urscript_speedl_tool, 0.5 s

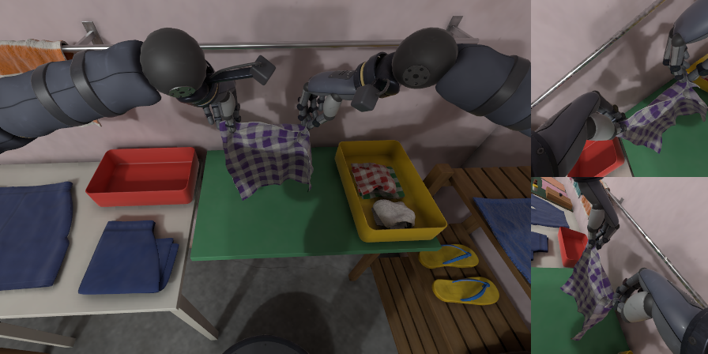R 94 316 413, -15 98 14, -72 -21 66, 0, tips 17 44 121, 21 57 125, 4 57 125, -12 52 122, -27 55 109. L -69 316 404, 9 99 8, -5 9 -100, 0, tips 14 -43 125, 24 -52 126, 4 -51 125, -13 -47 121, -27 -49 110. Base. Head 0 50. Camera 1418, 0 77 64, 100 0 0

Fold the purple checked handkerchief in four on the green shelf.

speedl(in_tool([0.033, -0.034, -0.002, 0.00, 0.02, -0.10]), a=5) # right
rq_move(255) # right
set_thumb([0.000, 0.000, 0.000]) # right
set_index([0.000, 0.000, 0.000]) # right
set_middle([0.000, 0.000, 0.000]) # right
set_ring([0.000, 0.000, 0.000]) # right
set_little([0.000, 0.000, 0.000]) # right
speedl(in_tool([0.003, 0.046, 0.002, -0.02, 0.00, -0.02]), a=5) # left
rq_move(255) # left
set_thumb([0.000, 0.000, 0.000]) # left
set_index([0.000, 0.000, 0.000]) # left
set_middle([0.000, 0.000, 0.000]) # left
set_ring([0.000, 0.000, 0.000]) # left
set_little([0.000, 0.000, 0.000]) # left
set_base([0.000, 0.000, 0.000])
set_head([0.00, 0.00])
